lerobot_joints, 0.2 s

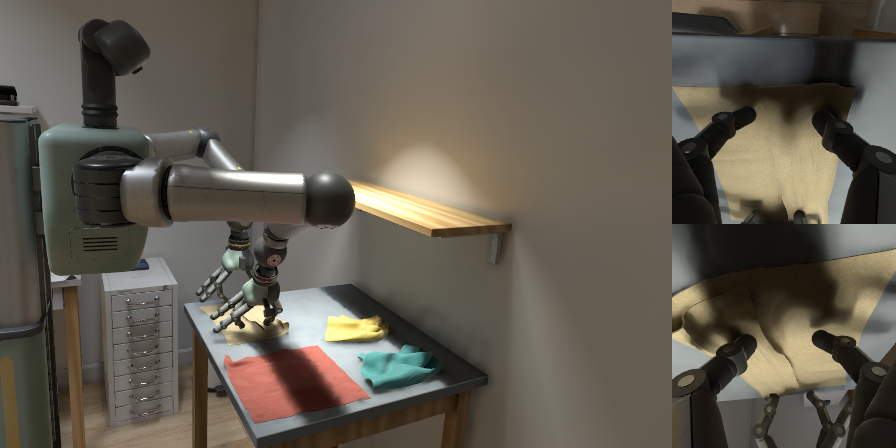R joints 93 24 -113 118 -47 -6 -1, 394 31 26, -3 37 -93, -100 -1 3, 48, tips 0 -33 145, 23 103 129, 0 32 147, -23 101 130. L joints 101 45 -120 128 -68 -6 -10, 388 210 28, -2 0 -100, 100 1 -2, 49, tips 0 34 145, 23 -103 129, 0 -32 146, -23 -101 131. Torso joints 699. Base. Camera 72 -1086 560, 42 88 -22, 91 -42 7
{"right_j1.pos": 92.7, "right_j2.pos": 23.7, "right_j3.pos": -112.9, "right_j4.pos": 117.7, "right_j5.pos": -47.2, "right_j6.pos": -6.5, "right_j7.pos": -1.3, "right_grip.pos": 38, "right_thumb_x.pos": 0.0, "right_thumb_y.pos": -33.4, "right_thumb_z.pos": 145.1, "right_index_x.pos": 23.0, "right_index_y.pos": 102.6, "right_index_z.pos": 129.1, "right_middle_x.pos": 0.0, "right_middle_y.pos": 32.3, "right_middle_z.pos": 146.5, "right_ring_x.pos": -23.0, "right_ring_y.pos": 101.4, "right_ring_z.pos": 130.4, "left_j1.pos": 101.1, "left_j2.pos": 45.1, "left_j3.pos": -120.1, "left_j4.pos": 127.7, "left_j5.pos": -67.7, "left_j6.pos": -5.8, "left_j7.pos": -10.2, "left_grip.pos": 39, "left_thumb_x.pos": 0.0, "left_thumb_y.pos": 34.3, "left_thumb_z.pos": 144.7, "left_index_x.pos": 23.0, "left_index_y.pos": -102.7, "left_index_z.pos": 129.0, "left_middle_x.pos": 0.0, "left_middle_y.pos": -32.1, "left_middle_z.pos": 146.4, "left_ring_x.pos": -23.0, "left_ring_y.pos": -100.5, "left_ring_z.pos": 131.0, "t1.pos": 698.8, "forward.pos": 0.0, "left.pos": 0.0, "turn_left.pos": 0.0}

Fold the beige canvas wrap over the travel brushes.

{"right_j1.pos": 92.6, "right_j2.pos": 23.7, "right_j3.pos": -112.9, "right_j4.pos": 117.4, "right_j5.pos": -47.2, "right_j6.pos": -6.3, "right_j7.pos": -1.4, "right_grip.pos": 39, "right_thumb_x.pos": 0.0, "right_thumb_y.pos": -34.2, "right_thumb_z.pos": 145.1, "right_index_x.pos": 23.0, "right_index_y.pos": 102.5, "right_index_z.pos": 129.2, "right_middle_x.pos": 0.0, "right_middle_y.pos": 32.4, "right_middle_z.pos": 146.4, "right_ring_x.pos": -23.0, "right_ring_y.pos": 102.7, "right_ring_z.pos": 129.1, "left_j1.pos": 101.0, "left_j2.pos": 45.1, "left_j3.pos": -120.0, "left_j4.pos": 126.8, "left_j5.pos": -67.6, "left_j6.pos": -5.3, "left_j7.pos": -10.9, "left_grip.pos": 40, "left_thumb_x.pos": 0.0, "left_thumb_y.pos": 35.9, "left_thumb_z.pos": 144.8, "left_index_x.pos": 23.0, "left_index_y.pos": -102.8, "left_index_z.pos": 128.9, "left_middle_x.pos": 0.0, "left_middle_y.pos": -32.6, "left_middle_z.pos": 146.7, "left_ring_x.pos": -23.0, "left_ring_y.pos": -102.9, "left_ring_z.pos": 128.8, "t1.pos": 698.7, "forward.pos": 0.1, "left.pos": -0.1, "turn_left.pos": 0.0}
